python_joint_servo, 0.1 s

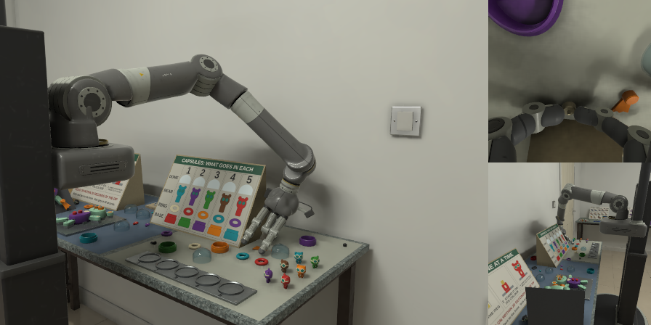R joints -2 73 -40 82 37 80 82, 580 -167 10, -16 31 -94, -96 -28 7, 11, tips 0 -19 158, 30 123 158, 0 16 160, -30 123 158. Torso joints 854. Base. Camera -376 -929 441, 73 67 -15, 67 -74 1
arm.servo_j([-0.033, 1.278, -0.700, 1.429, 0.641, 1.391, 1.423])
arm.gripper.move(0.011)
arm.move_thumb(0.000, -0.019, 0.158)
arm.move_index(0.030, 0.123, 0.158)
arm.move_middle(0.000, 0.016, 0.160)
arm.move_ring(-0.030, 0.123, 0.158)
torso.move(0.854)
base.move(0.000, 0.000, 0.000)

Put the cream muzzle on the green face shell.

arm.servo_j([-0.033, 1.277, -0.701, 1.429, 0.640, 1.392, 1.423])
arm.gripper.move(0.009)
arm.move_thumb(0.000, -0.018, 0.157)
arm.move_index(0.030, 0.120, 0.161)
arm.move_middle(0.000, 0.014, 0.159)
arm.move_ring(-0.030, 0.118, 0.163)
